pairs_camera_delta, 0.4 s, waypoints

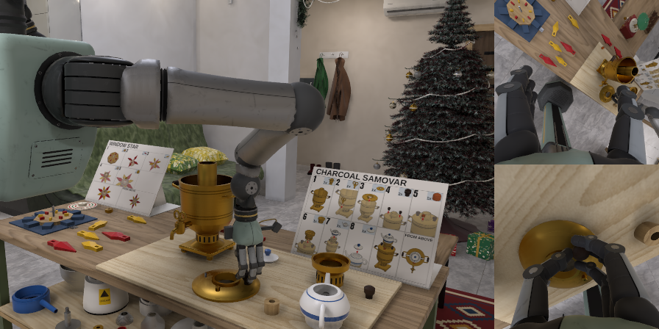R -2 282 1104, 1 99 17, 38 15 -91, 20, tips 0 -13 143, 23 1 141, 0 25 148, -23 2 142. L -561 -236 1237, 28 83 48, 96 -28 -6, 126, tips 0 76 145, 23 -74 147, 0 -74 147, -23 -74 147. Base. Camera 536, 1 -98 -19

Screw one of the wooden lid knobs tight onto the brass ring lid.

R: position x=+5 y=+0 z=+0 rotation rx=+0.5 ry=+48.0 rz=+8.8 grip=-15 thumb thumb_x=+0 thumb_y=+20 thumb_z=-10 index index_x=+0 index_y=-1 index_z=+0 middle middle_x=+0 middle_y=-28 middle_z=-9 ring ring_x=+0 ring_y=+0 ring_z=-1 | L: position x=+0 y=+0 z=+0 | base forward=+0 left=+0 turn_left=+0.0
